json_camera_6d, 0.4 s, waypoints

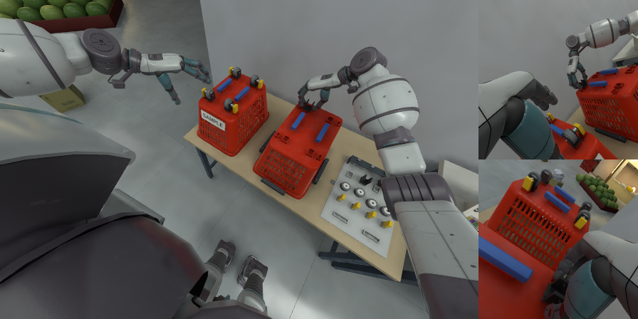R 333 -261 762, 1 47 88, -83 -49 27, 41, tips 21 27 153, 29 88 154, 5 88 154. L -179 -260 595, 40 32 86, -85 49 21, 119, tips 21 14 152, 30 -130 154, 6 -130 154. Base. Camera 809, 0 -49 -87
{"right": {"position": [0.333, -0.261, 0.762], "rotation": [-0.561, 0.731, -0.388, -0.828, -0.492, 0.271], "gripper": 0.041, "thumb": [0.021, 0.027, 0.153], "index": [0.029, 0.088, 0.154], "middle": [0.005, 0.088, 0.154]}, "left": {"position": [-0.179, -0.260, 0.595], "rotation": [0.348, 0.812, -0.468, -0.847, 0.486, 0.214], "gripper": 0.119, "thumb": [0.021, 0.014, 0.152], "index": [0.030, -0.130, 0.154], "middle": [0.006, -0.130, 0.154]}, "base": [0.000, 0.000, 0.000]}

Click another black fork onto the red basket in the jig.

{"right": {"position": [0.332, -0.262, 0.758], "rotation": [-0.562, 0.727, -0.395, -0.827, -0.490, 0.275], "gripper": 0.049, "thumb": [0.021, 0.023, 0.153], "index": [0.029, 0.092, 0.154], "middle": [0.005, 0.093, 0.154]}, "left": {"position": [-0.179, -0.259, 0.595], "rotation": [0.350, 0.812, -0.468, -0.848, 0.486, 0.210], "gripper": 0.119, "thumb": [0.021, 0.014, 0.152], "index": [0.030, -0.130, 0.154], "middle": [0.006, -0.130, 0.154]}, "base": [0.000, -0.001, 0.000]}
